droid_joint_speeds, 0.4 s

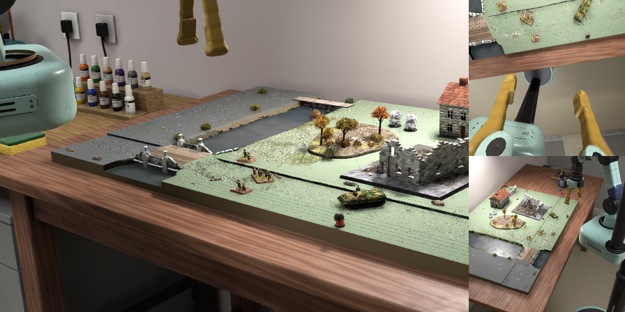R joints 8 16 107 0 58 -8, 331 -38 258, 0 0 -100, 0 -100 0, 100. Torso joints 826. Camera -41 -1058 433, 36 88 -30, 92 -39 -6

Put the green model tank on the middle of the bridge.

[0.00, 0.02, 0.05, 0.00, -0.08, 0.00, 0.00, -0.089]
